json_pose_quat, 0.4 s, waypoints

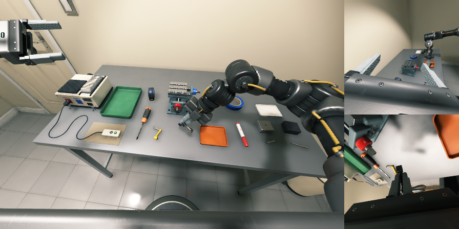R 466 -49 103, 1 54 -84, -51 -72 -47, 8. L 542 352 416, 37 -93 -7, -86 -31 -41, 110. Camera 127 1 565, 64 1 -77, 1 -100 0
{"right": {"position": [0.466, -0.049, 0.103], "rotation": [0.272, -0.925, 0.254, 0.071], "gripper": 0.008}, "left": {"position": [0.542, 0.352, 0.416], "rotation": [0.254, 0.504, -0.530, 0.633], "gripper": 0.110}}

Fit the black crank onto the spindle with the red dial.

{"right": {"position": [0.480, -0.031, 0.113], "rotation": [0.214, -0.838, 0.490, 0.108]}, "left": {"position": [0.541, 0.352, 0.416]}}
